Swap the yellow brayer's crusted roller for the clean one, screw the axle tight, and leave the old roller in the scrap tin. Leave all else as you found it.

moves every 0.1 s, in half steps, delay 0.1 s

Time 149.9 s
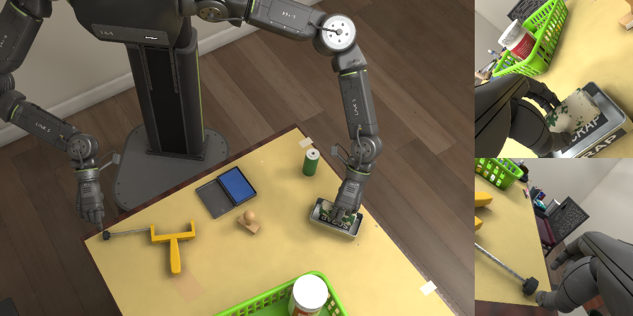C558 R411822400510594467511466406020t512516604i512562605m506536562r492534556l482533550e340769473 L570824408499600494540506592033t512483604i520438605m505437605r491464547l482465542e560739488

L496532501
hold
L497506503500500500500
hold
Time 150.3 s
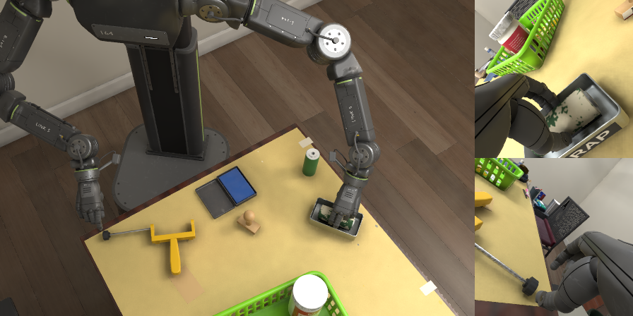C558 R411822400510594467511466406020t512516604i512562605m506536562r492534556l482533550e340769473 L570829408499600494540505592033t512483604i520438605m505437605r491464547l482465542e557746488

hold
hold
L498490501
L500480503
L500462503
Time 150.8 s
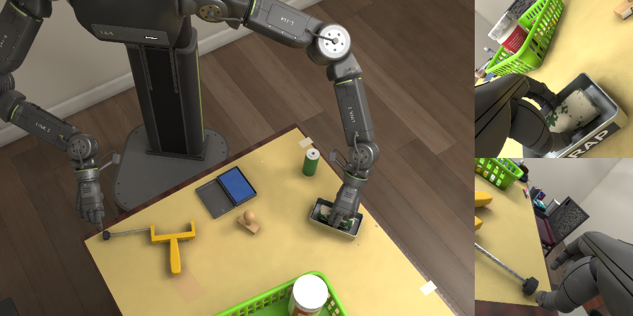C558 R411822400510594467511466406020t512516604i512562605m506536562r492534556l482533550e340769473 L569829408499600495540505592033t512483604i520438605m505437605r491464547l482465542e557746487

L498448504
L498436504
L495434504
L494446505
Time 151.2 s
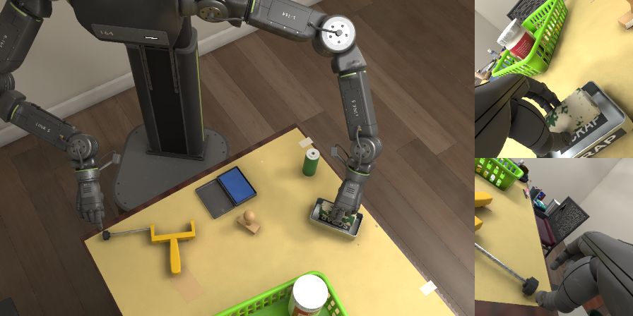C558 R411822400510594467511466406020t512516604i512562605m506536562r492534556l482533550e340769473 L570824408499600494540505592033t512483604i520438605m505437605r491464547l482465542e559739488

L491460505
L494476505
hold
hold
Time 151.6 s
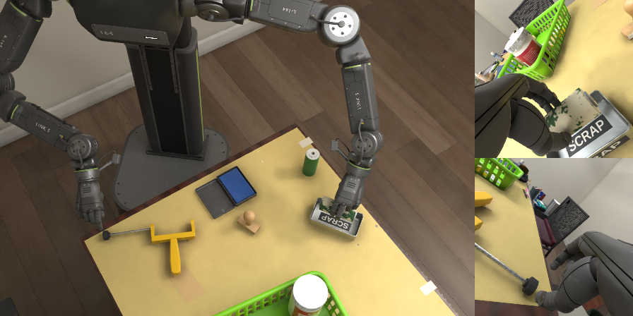C558 R411823400510594467511466406020t512516604i512562605m506536562r492534556l482533550e340769473 L569817408499600494540505592033t512483604i520438605m505437605r491464547l482465542e561731488

hold
hold
L500504503
L500514503
L501532502
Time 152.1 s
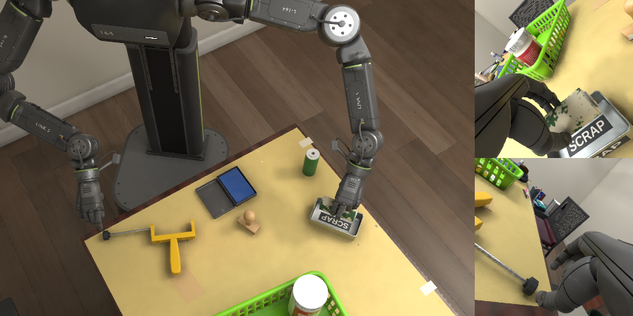C558 R411822400510594467511466406020t512516604i512562605m506536562r492534556l482533550e340769473 L569817408499600495540505592033t512483604i520438605m505437605r491464547l482465542e561730487

L504548502
L503558500
L500560500
L497546500
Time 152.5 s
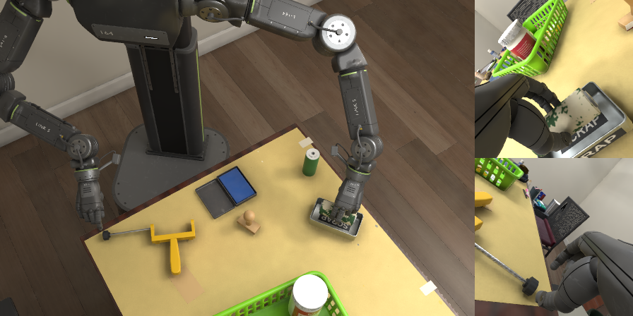C558 R411822400510594467511466406020t512516604i512562605m506536562r492534556l482533550e340769473 L570824408499600495540505592033t512483604i520438605m505437605r491464547l482465542e560739488

L496532501
L497516503
Lt501476493i498514496m500511497
hold
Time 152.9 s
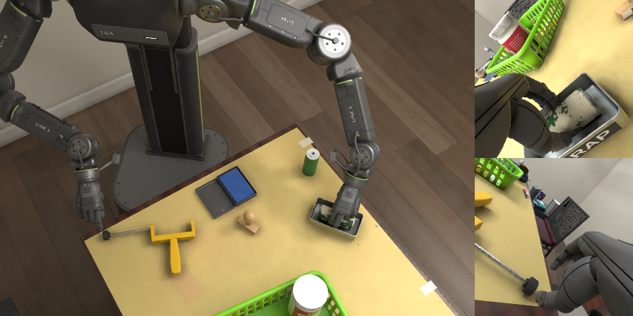C558 R411822400510594467511466406020t512516604i512562605m506536562r492534556l482533550e340769473 L570829408499600495540505592033t512483604i520438605m505437605r491464547l482465542e557746487

hold
hold
L497498503t501487498i499507499m500506499
Lt501500500i500500501m500501500
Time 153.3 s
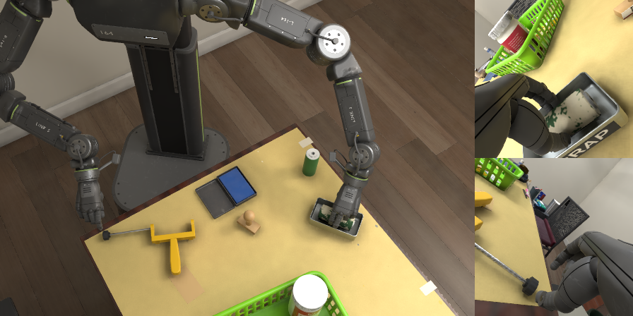C558 R411822400510594467511466406020t512516604i512562605m506536562r492534556l482533550e340769473 L570830408499600495540505592033t511483604i520438605m506437605r491464547l482465542e557746487

Lt500501500i500499500m500499500
Lt500501500i500498500m500498500
Lt500502500i500498500m500497500
Lt500503500i500497500m500496500
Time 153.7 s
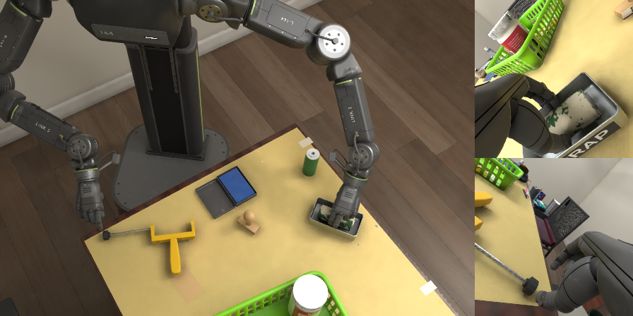C558 R411822400510594467511466406020t512516604i512562605m506536562r492534556l482533550e340769473 L569830408499600494540505592036t511485604i520436605m506436605r491464547l482465542e557746487

Lt500505500i500497500m500494500
Lt501506500i500499500m500493500
Lt501507500m500493500
Lt501507499m500492500
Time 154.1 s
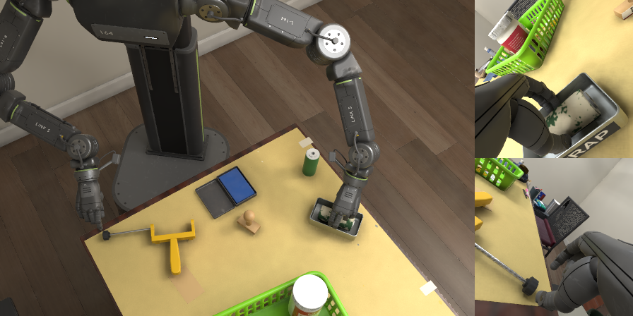C558 R411822400510594467511466406020t512516604i512562605m506536562r492534556l482533550e340769473 L569830408499600494540506592038t511485604i520433605m506435605r491464547l482465542e557746487

Lt501508499
Lt500509500m500492501
L500496503t500509500m500491501
L500492503t500510500
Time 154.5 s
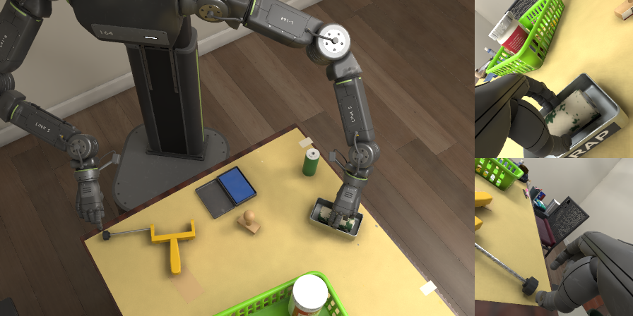C558 R411822400510594467511466406020t512516604i512562605m506536562r492534556l482533550e340769473 L569829408499600494540506592039t512485603i520434606m506434604r491464547l482465542e557746487

L500478503t500510500m501491501
L500458503t500510500
L500438503t501506501i500499500m500497501r500503509l500502507
L498424504t501493501i500503500m499505500r500503508
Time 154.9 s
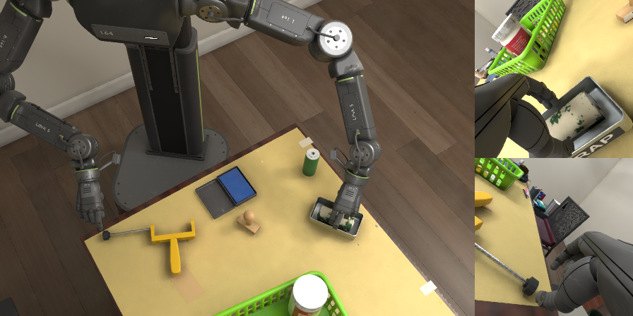C558 R411823400510594467511466406020t512516604i512562605m506536562r492534556l482533550e340769473 L570827408499600495540505592048t512491604i520434606m506428605r491464547l482465542e558744488

L497426503t502479499i500508499m499513499r500501505l501501504
L495440504t500498500i500499500m499501500r500500502l501501503
L496460501t500499500i500498500m500502500r500500501
Lt500508500i500494500m500498500l500500501
